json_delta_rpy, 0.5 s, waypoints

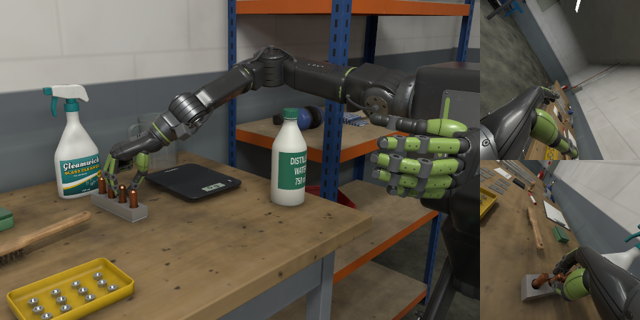R 499 -581 57, 21 -12 -97, 86 -45 24, 9, tips 16 34 124, 24 57 125, 6 59 125, -10 43 56, -22 41 51. L 475 3 288, 55 -82 15, -83 -55 5, 96, tips 15 12 123, 21 -106 124, 4 -106 125, -13 -107 122, -28 -104 102. Camera 941 250 414, -66 -69 -30, -72 69 0

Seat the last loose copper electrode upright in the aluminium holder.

{"right": {"position": {"x": 0.0, "y": 0.1, "z": 0.3}, "grip": 0.26, "thumb": {"thumb_x": 0.0, "thumb_y": -7.0, "thumb_z": 0.2}, "index": {"index_x": 0.2, "index_y": 9.6, "index_z": 0.1}, "middle": {"middle_x": 0.4, "middle_y": 7.8, "middle_z": 0.3}, "ring": {"ring_x": 0.0, "ring_y": -1.5, "ring_z": 3.0}, "little": {"little_x": 0.0, "little_y": -1.0, "little_z": 3.5}}, "left": {"position": {"x": 0.1, "y": 0.1, "z": -0.1}, "rotation": {"roll": -0.1, "pitch": -0.1, "yaw": 0.0}}}
